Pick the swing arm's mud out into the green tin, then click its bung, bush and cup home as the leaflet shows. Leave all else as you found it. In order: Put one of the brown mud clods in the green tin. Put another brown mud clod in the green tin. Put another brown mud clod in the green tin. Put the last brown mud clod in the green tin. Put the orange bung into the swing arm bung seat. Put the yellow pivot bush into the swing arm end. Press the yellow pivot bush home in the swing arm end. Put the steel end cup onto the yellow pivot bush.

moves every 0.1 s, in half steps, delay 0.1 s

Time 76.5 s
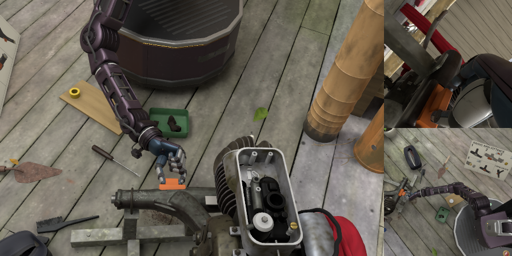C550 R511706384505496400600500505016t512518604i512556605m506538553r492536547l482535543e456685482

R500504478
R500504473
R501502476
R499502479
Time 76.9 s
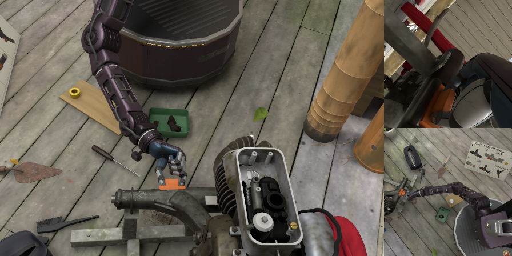C550 R511706382505496400600500505016t511517604i513555604m506538553r492536547l482535543e457684481

R498502490
R498502499
R500502500
hold
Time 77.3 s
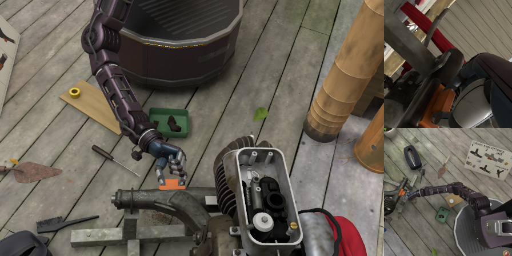C550 R511706383505496400600500505016t511517604i513555605m506538553r492536547l482535543e457685482

hold
R500500500
R501500503
R502500505
R501500507
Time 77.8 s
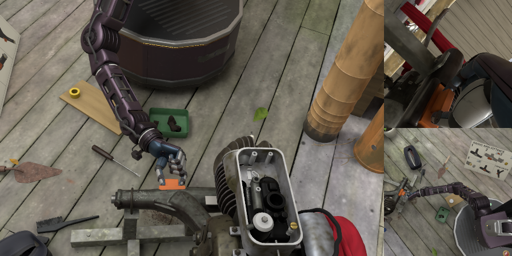C550 R511706383504497400600500504016t512517604i513555605m506538553r492536547l482535543e456685482

R501500507
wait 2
R500502504t501522494i503480493
R502502501t499500500i500499500
Rt500498500i500502500
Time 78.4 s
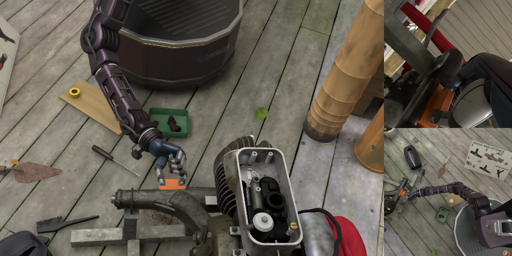C550 R511706383505497400600501505017t512517604i513556605m506538553r492536547l482535543e456685482

R502500501t501496500i501504500
Rt501492499i500511500m500499502r500500501l500500501
R500500504t501490499i500515500m500499505r500499504l500499504
R498498517t501494500i500510500m500498506r500499503
